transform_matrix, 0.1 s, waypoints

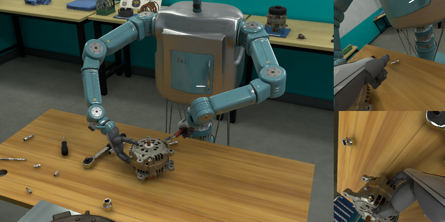R 572 -71 94, 12 99 0, 2 0 -100, 80, tips 21 -1 125, 22 94 125, 3 94 125. L 436 101 98, -11 12 -99, 38 92 7, 0, tips 54 -100 78, 24 -43 56, 5 -40 53. Base. Camera 1671 512 958, -81 -33 -48, -38 93 -1
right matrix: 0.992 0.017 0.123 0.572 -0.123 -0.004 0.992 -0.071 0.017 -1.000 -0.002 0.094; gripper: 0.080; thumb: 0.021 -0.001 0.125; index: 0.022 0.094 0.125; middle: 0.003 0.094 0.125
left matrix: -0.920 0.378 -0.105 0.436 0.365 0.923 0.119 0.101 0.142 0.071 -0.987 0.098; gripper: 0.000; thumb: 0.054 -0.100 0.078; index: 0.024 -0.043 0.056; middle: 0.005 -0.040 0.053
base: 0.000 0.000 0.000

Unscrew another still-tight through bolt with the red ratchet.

right matrix: 0.991 0.002 0.132 0.572 -0.132 0.003 0.991 -0.066 0.001 -1.000 0.003 0.093; gripper: 0.065; thumb: 0.026 0.055 0.115; index: 0.020 0.057 0.121; middle: 0.004 0.074 0.123
left matrix: -0.574 0.817 -0.058 0.479 0.801 0.575 0.165 0.154 0.169 0.048 -0.984 0.097; index: 0.023 -0.048 0.055; middle: 0.005 -0.046 0.052
